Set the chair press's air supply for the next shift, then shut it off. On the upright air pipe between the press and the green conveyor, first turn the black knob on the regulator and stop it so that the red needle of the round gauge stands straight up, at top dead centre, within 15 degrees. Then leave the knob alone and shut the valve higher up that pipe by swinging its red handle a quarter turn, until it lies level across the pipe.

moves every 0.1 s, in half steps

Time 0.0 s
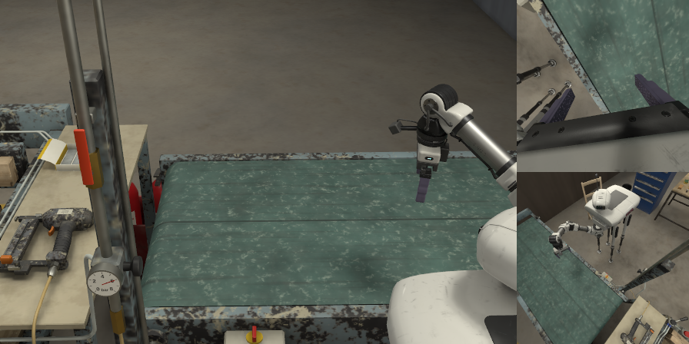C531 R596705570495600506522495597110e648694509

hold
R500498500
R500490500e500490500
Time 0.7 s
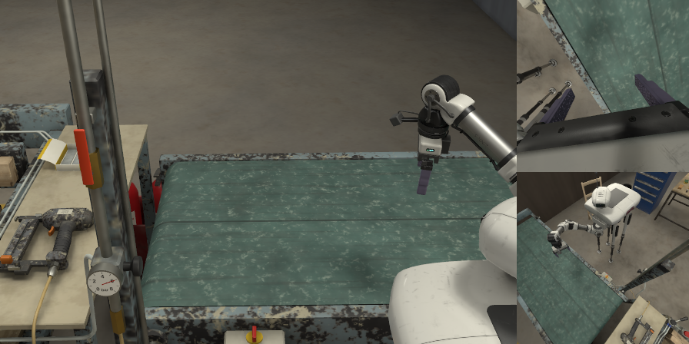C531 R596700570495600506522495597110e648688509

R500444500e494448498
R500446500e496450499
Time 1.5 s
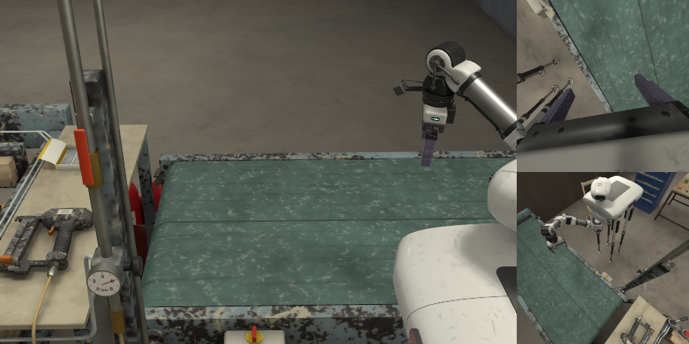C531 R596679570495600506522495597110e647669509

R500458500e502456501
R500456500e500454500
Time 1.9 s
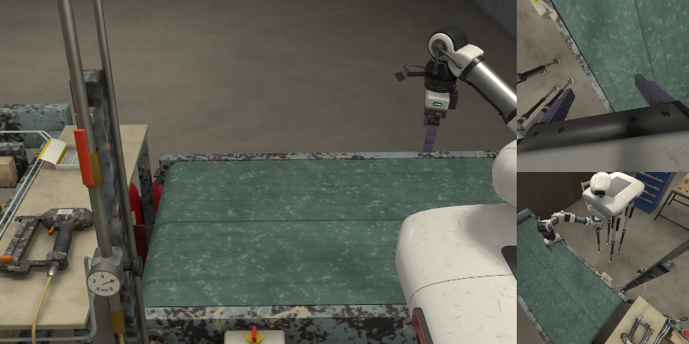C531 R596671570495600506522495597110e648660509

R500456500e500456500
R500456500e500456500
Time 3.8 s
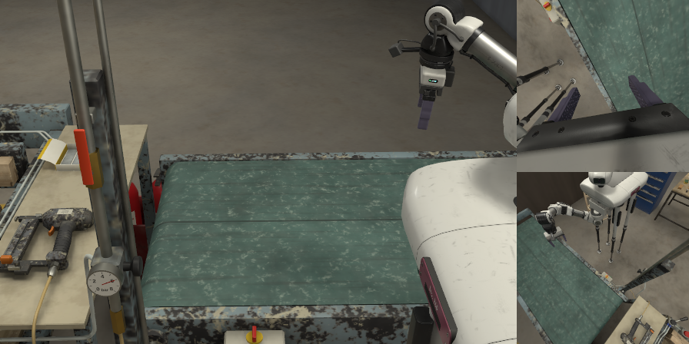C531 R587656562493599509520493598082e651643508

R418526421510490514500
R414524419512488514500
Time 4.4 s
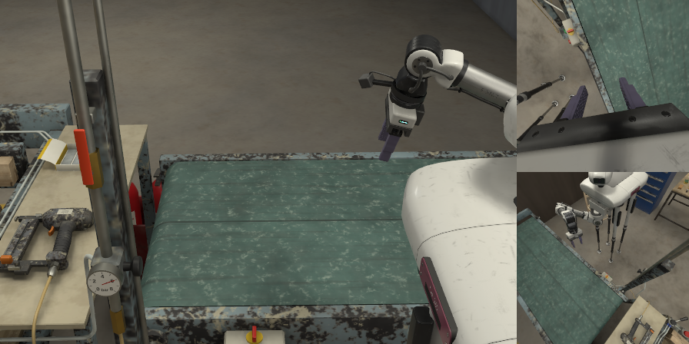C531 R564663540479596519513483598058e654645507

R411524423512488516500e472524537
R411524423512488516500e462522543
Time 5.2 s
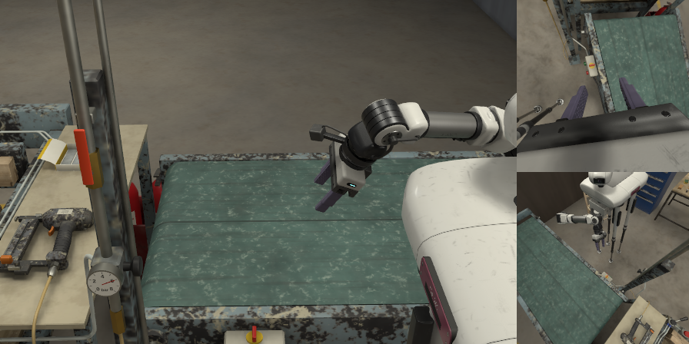C531 R526673509456584532502466594058e631650523

R404524431512488514500e392506532
R401522432512488514500e381512528
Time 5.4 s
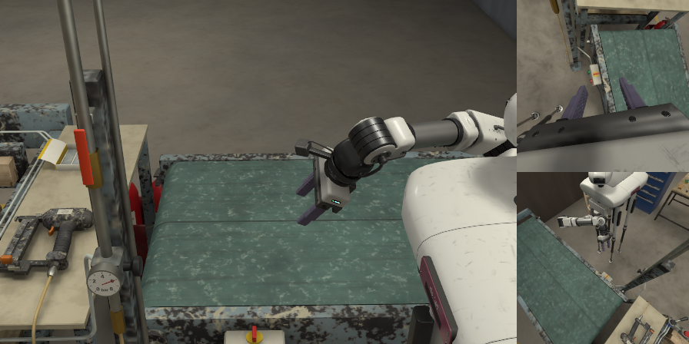C531 R517676502451580533500462593058e620651527

R401522434514490515500e379508520
R400522436514488517500e373520513
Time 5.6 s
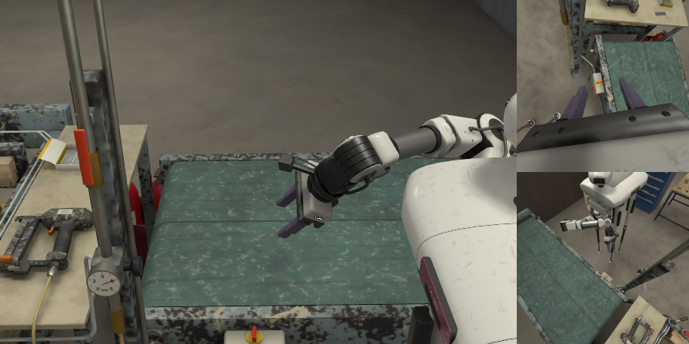C531 R507678495446576535499458591058e607652529

R399522440514488517500e380512501
R398520444512488514500e386506490
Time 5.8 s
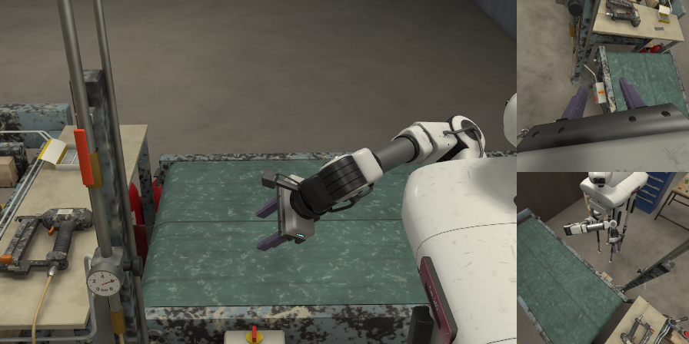C531 R497680489440572536497454589058e595653530

R394520449514490515500e383518487
R391520454514490515500e390526485
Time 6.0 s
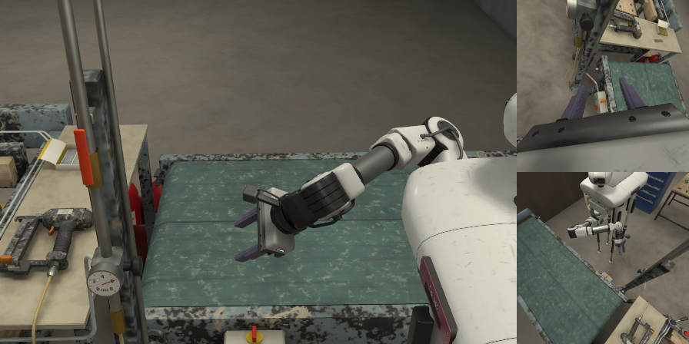C531 R489682485437568536497451587058e584654528

R388520462512490514500e402520479
R395516474511492512500
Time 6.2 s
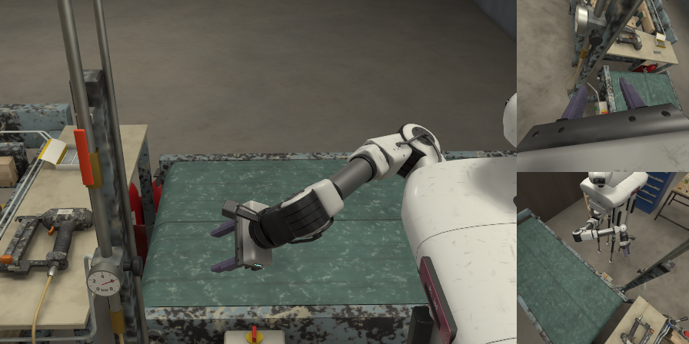C531 R475684480431562537496446584058e573656526

R405512484508494509500
R425510494505496506500
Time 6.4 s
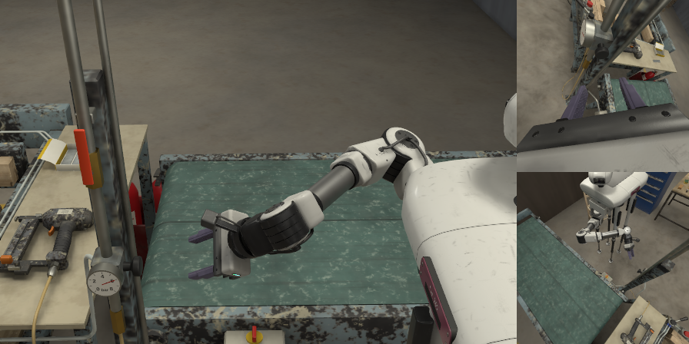C531 R465685478428559537496443582058e566656523

R446506500
R469504505
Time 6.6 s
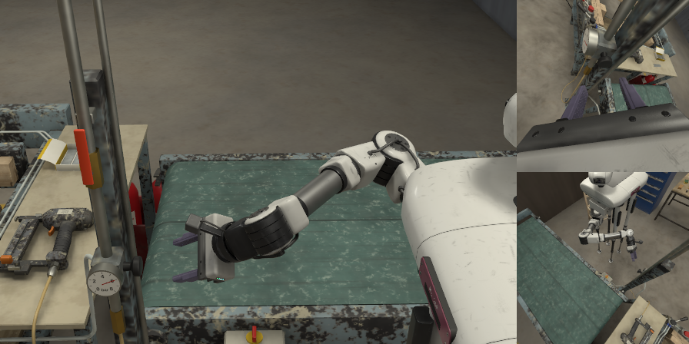C531 R459686477428558537496443582058e562657522

R486500504
R497500503502500501500
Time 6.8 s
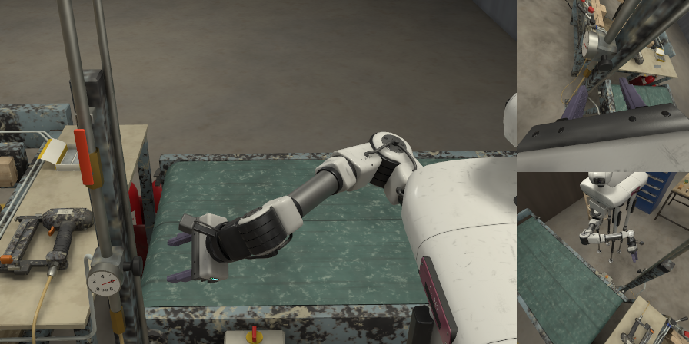C531 R457686478427558537496443582058e561658521

hold
hold
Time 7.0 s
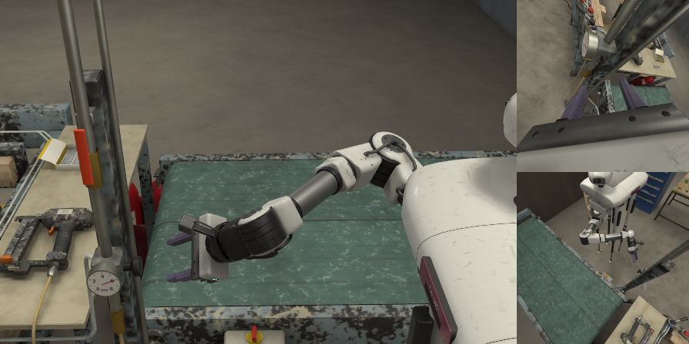C531 R457686478427557537496442581058e561657521

R479506514492502500500
R453514530485502500500
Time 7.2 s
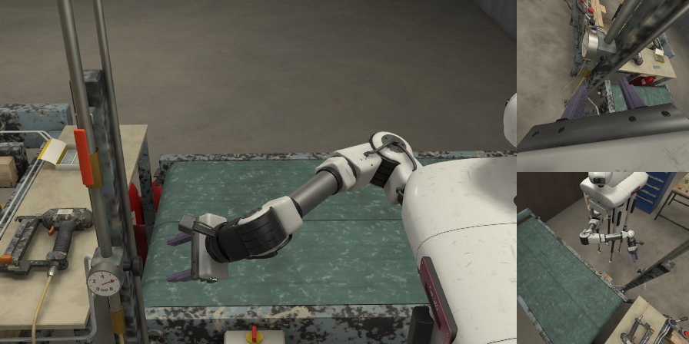C531 R456686478427558537496443582058e560658521

R432530538477504499500
R427542534475504499500
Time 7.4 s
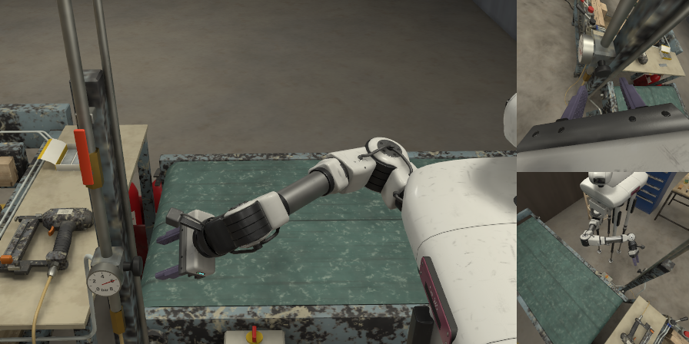C531 R451688481428560535497447585058e558662521

R433546528478504497500
R447542522485502500492
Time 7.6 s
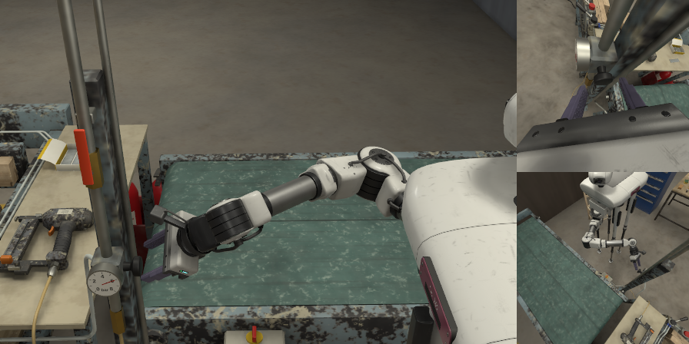C531 R442693485429564529498457590058e555667521

R462534514494500500500
R474524509
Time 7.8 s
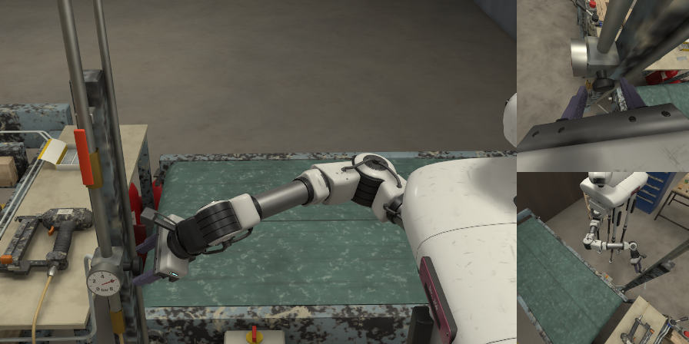C531 R438697487429565528498460591058e553670520

R486512504
hold
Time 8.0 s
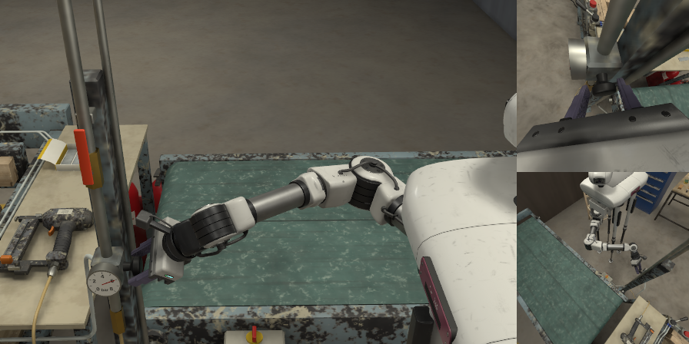C531 R437698487429565527498460591050e552670520

hold
R500500500500500500460
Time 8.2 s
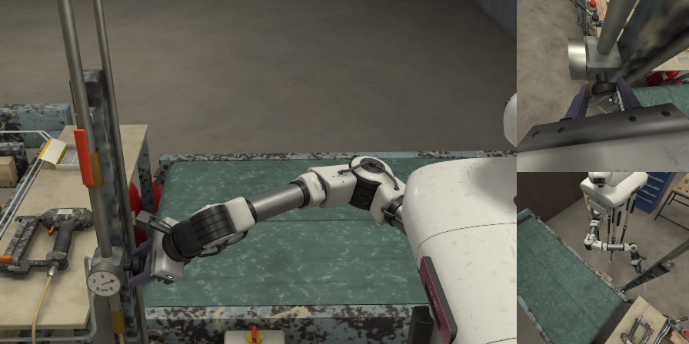C531 R436699487429565527498459591050e552671520

R500500500500500500460
R499502498500500500461
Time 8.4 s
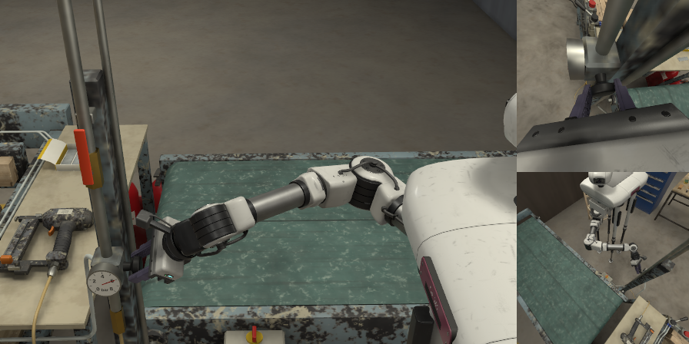C531 R436698488429565528499459591040e553670520

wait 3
R499500498513500500500
R500498500525500501500
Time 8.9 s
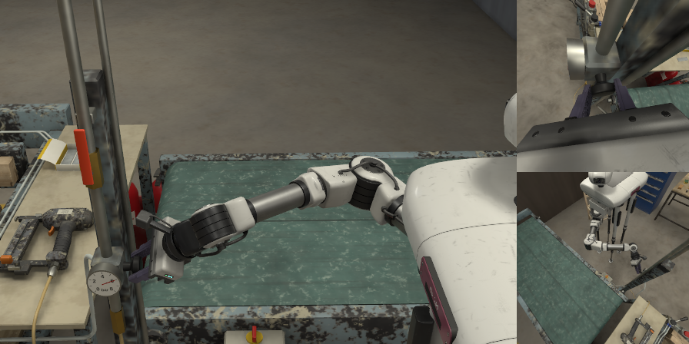C531 R436699488429564529499457590040e552670520

R500498500535500500500
R500496500537500501500
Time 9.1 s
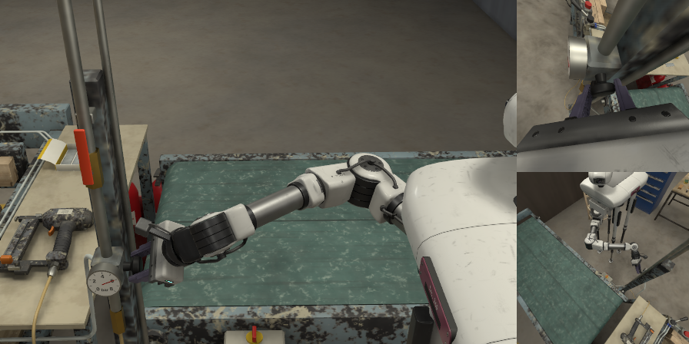C531 R436699488429561534499450586040e551667518

R500496500539500501500
R500494500539500501500
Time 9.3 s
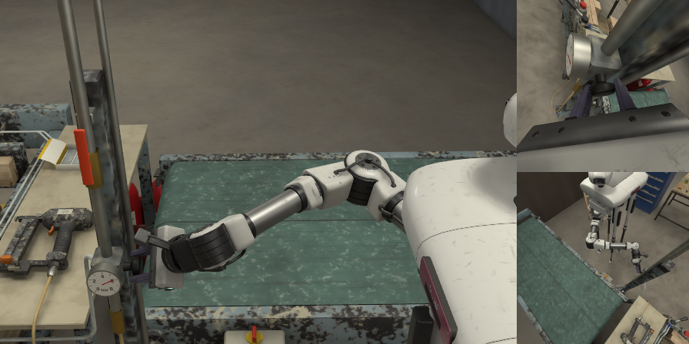C531 R436699488429554544499436577040e549665516

R500494500539500501500
R501492498539500501500
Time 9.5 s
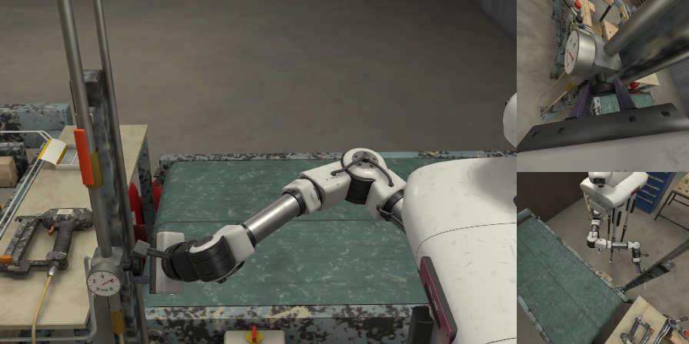C531 R436698489429548551499426567040e548663514

R501492498541500502500
R499492498541500502500
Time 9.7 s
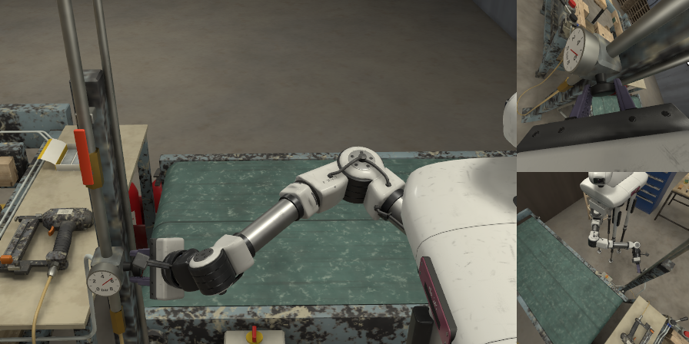C531 R436698489429540557499418557040e546661512

R499490498541500502500
R499490496541500502500
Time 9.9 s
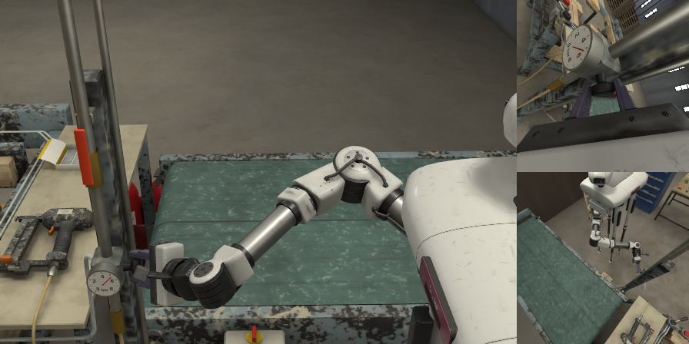C531 R436698489429534561499412548040e544659510

R499490496541498502500
R499490496539498503500
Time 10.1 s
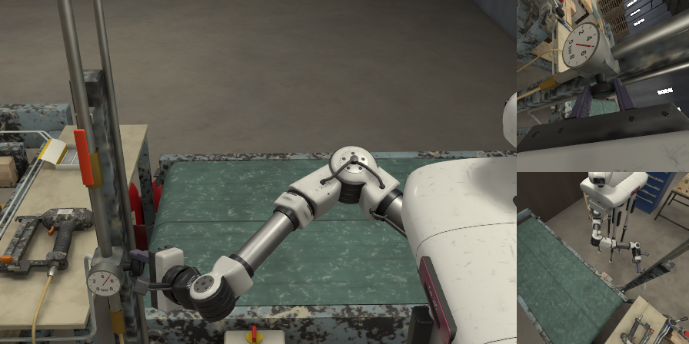C531 R436698489429523566499405532040e542658507

R499490496535498502500
R500490494527500502519
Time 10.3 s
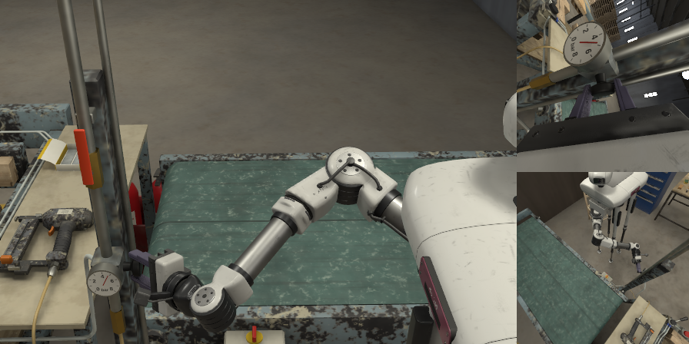C531 R436698489428515568499402520040e540657506

R500490494516500503500
hold
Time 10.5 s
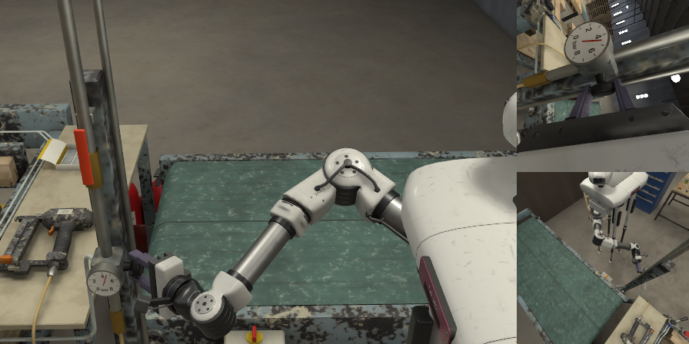C531 R436698490429511569499401514040e539657504

hold
hold
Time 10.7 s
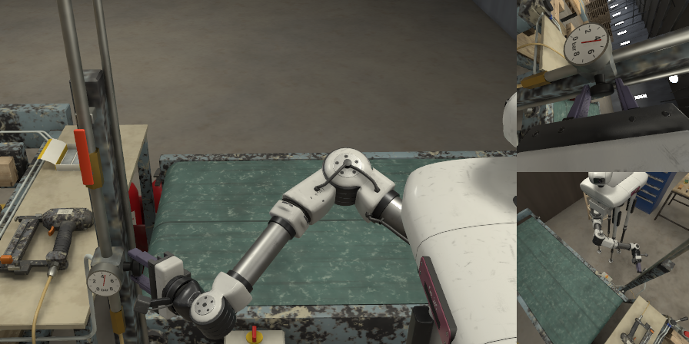C531 R436697489428509569500401513052e539657504

hold
hold
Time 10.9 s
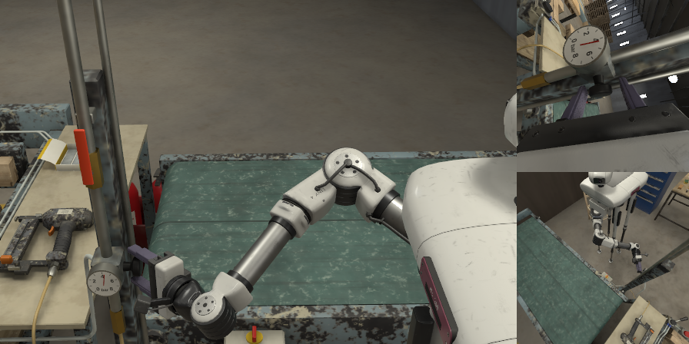C531 R436697489428509569500401513059e539657504

hold
hold
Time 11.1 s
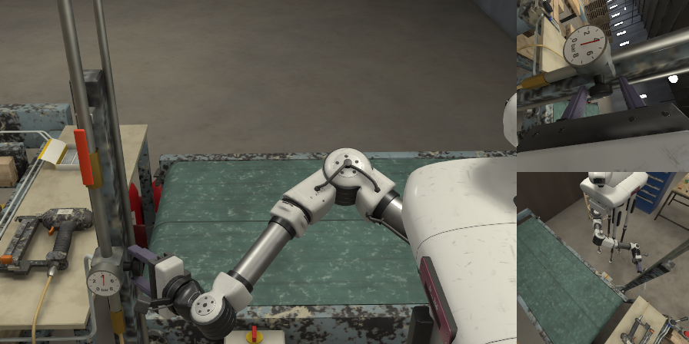C531 R436697489428509569500401513059e539657504

R520496483
R538488465498500499500
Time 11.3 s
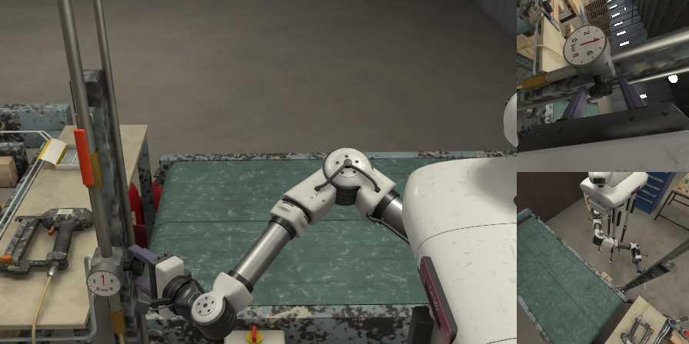C531 R437697489428509569500401513059e539657504

R548460452492498500500
R543434455481498501500
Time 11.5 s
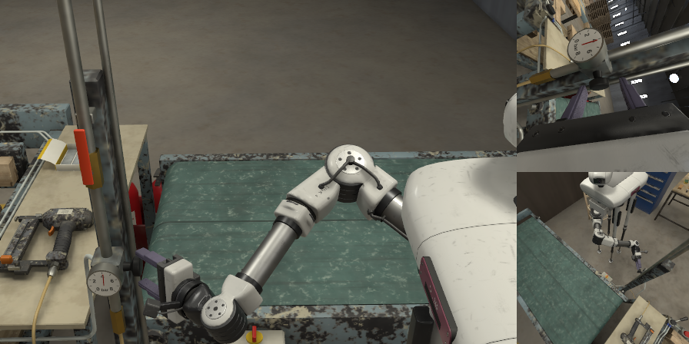C531 R441695484428510569500401514059e541654504

R529410467463498503500
R512404481449498503460e538498534
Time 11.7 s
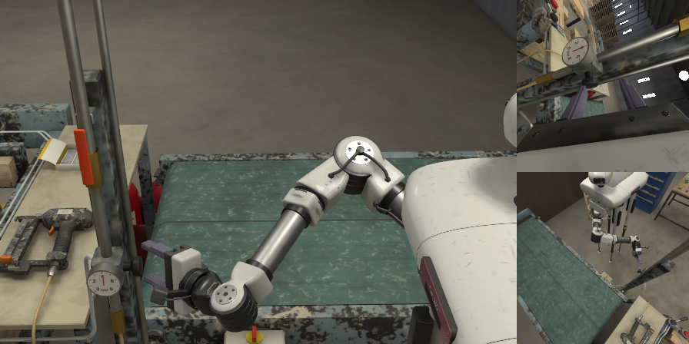C531 R446685479427517566500403525059e544650506

R499398491443496503460e534514540
R492398498440494505460
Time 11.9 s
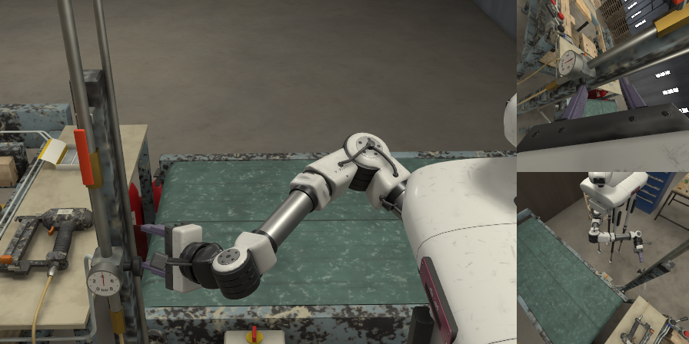C531 R446675478426529561501410544059e548652510

R488394498440494505500
R485396500440496505472
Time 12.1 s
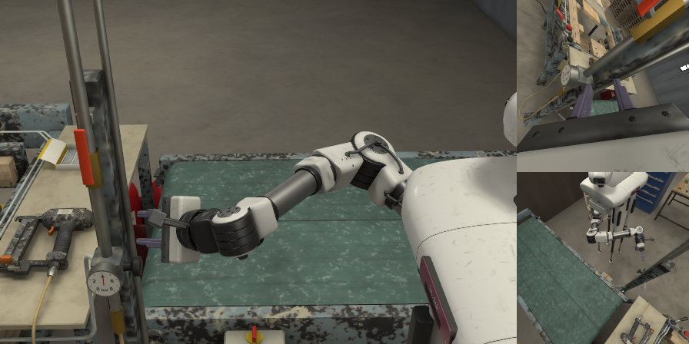C531 R445664477424539552502422562030e550652512

R482396499442496505500
R481396501442496505500
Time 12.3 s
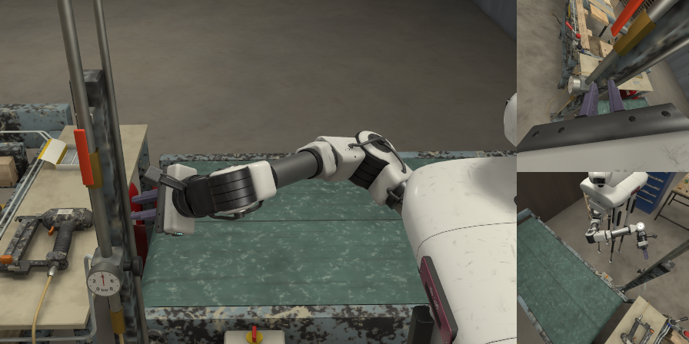C531 R444656477423546545502432573019e550652512

R480394498442494505500
R477394499440494505500
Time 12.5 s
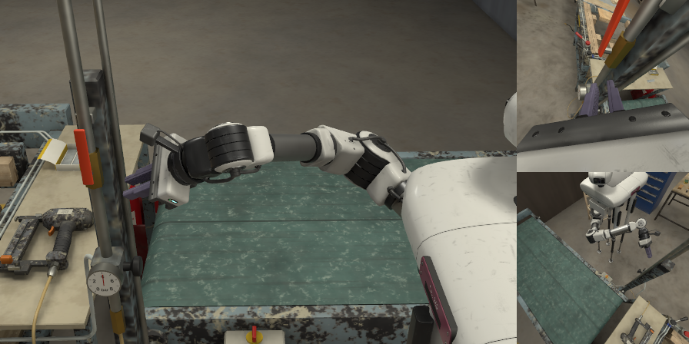C531 R441643477421554530501453588017e549651511

R475394499440494505500e471492470
R475396499444496506500e469488463
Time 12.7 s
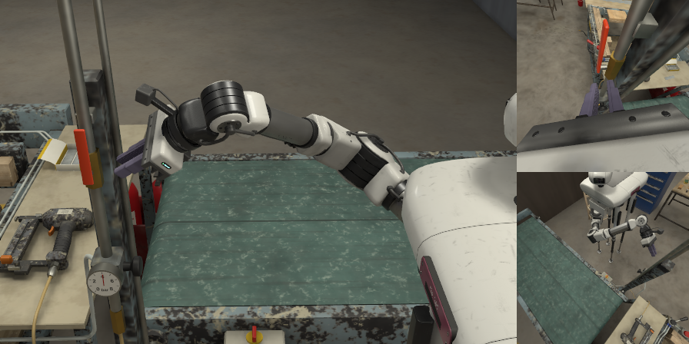C531 R439632477420558517500472596017e546650508

R475406499453496504500
R477420499463498503500
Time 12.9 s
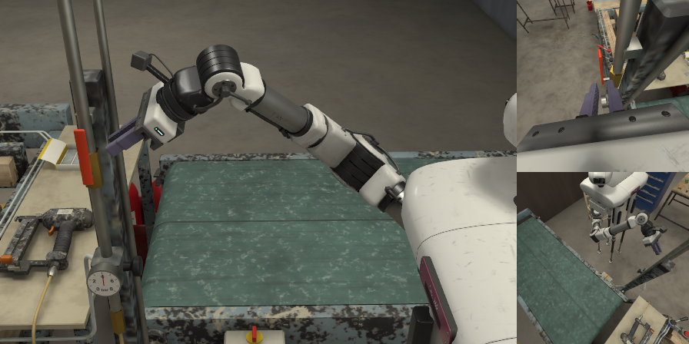C531 R437624477419558508499486599017e543648503

R479440500478498504500
R485460500491500503500
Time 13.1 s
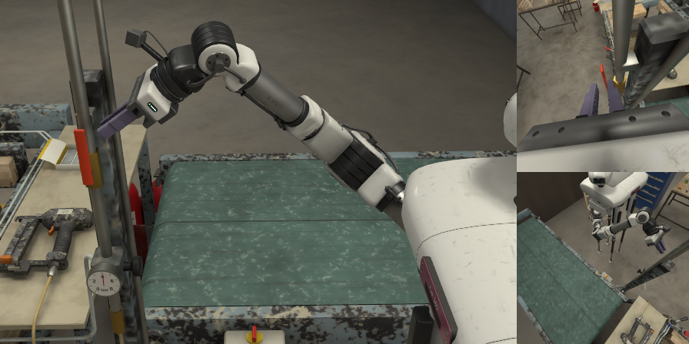C531 R435616477419558500498498600017e541645499

R491480501498500501500
hold
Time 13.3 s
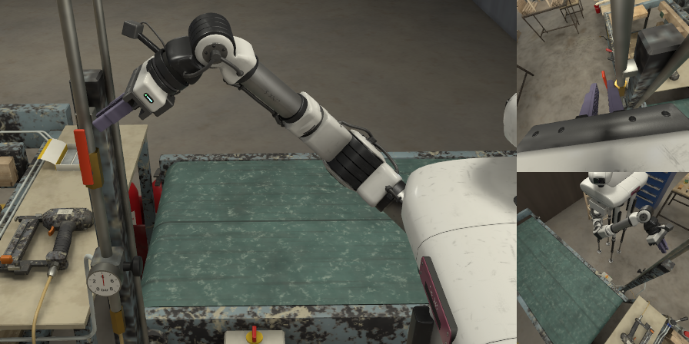C531 R434613477418557498498500600017e541644497

hold
hold
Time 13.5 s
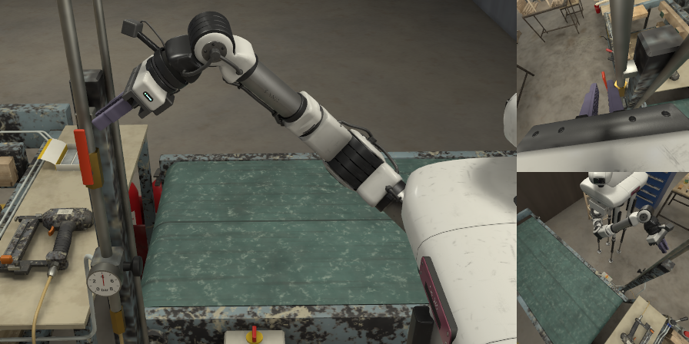C531 R433613477418557498498500600017e541644497

hold
R479512500
R460522500
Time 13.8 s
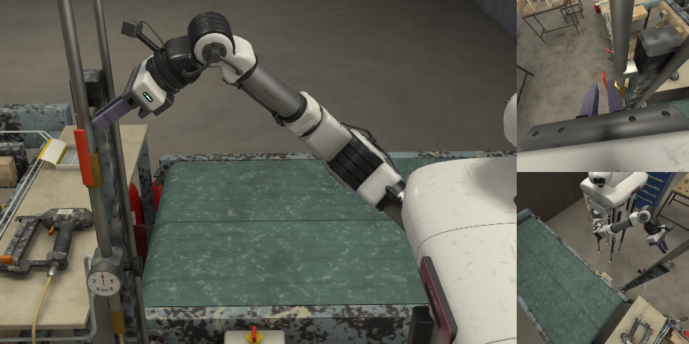C531 R432613477418557498498500600017e540644497

R450530499
R456528499500500500497
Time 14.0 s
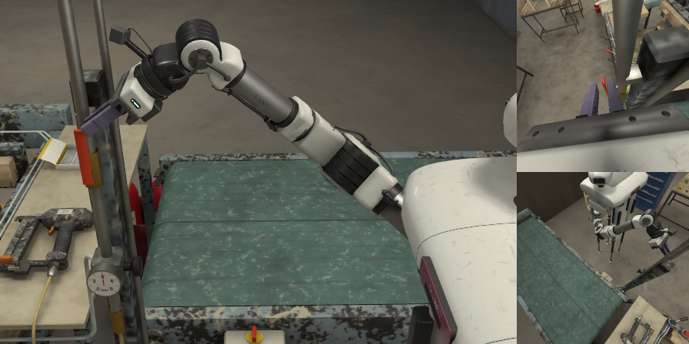C531 R428615477418558498498500600017e538645494

R466524500
R475518499
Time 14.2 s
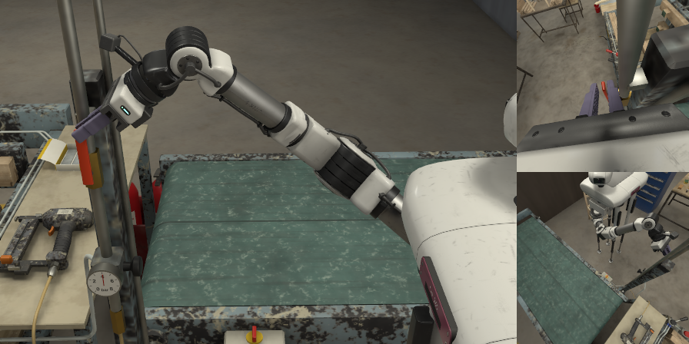C531 R424618477418558498498500600017e536646493

R485510500
hold
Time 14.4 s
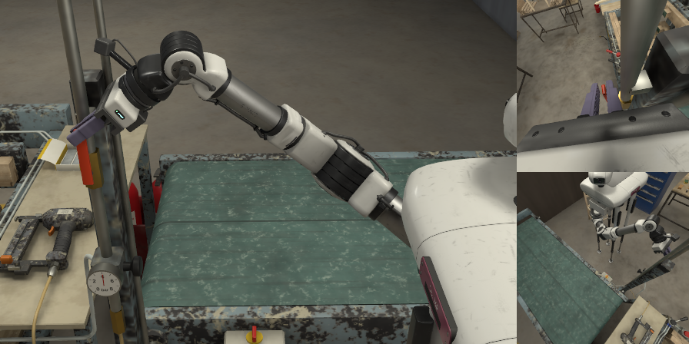C531 R422620477418558498498500600014e535646492

hold
R500500500500500500486
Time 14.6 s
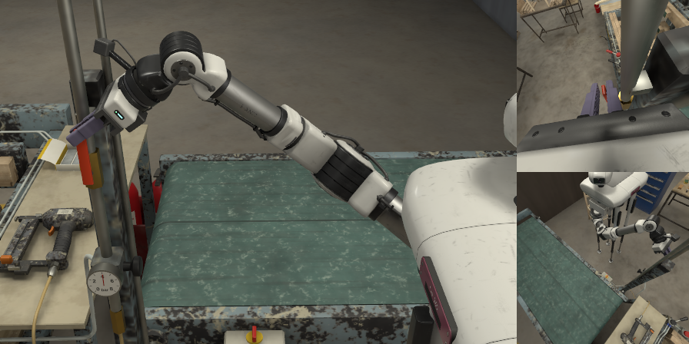C531 R422620477418557498498500600014e535646492

R500500500
hold
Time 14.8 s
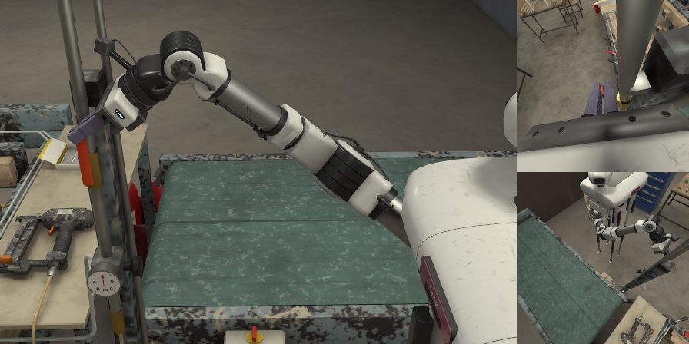C531 R422620478418557498498501600006e535646492

hold
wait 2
R514502496501500502500
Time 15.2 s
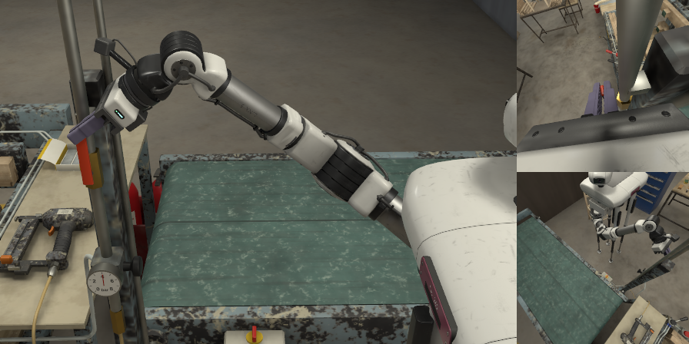C531 R422620478418557498498501600006e535646492

R528504496500500506500
R547510498501500509500
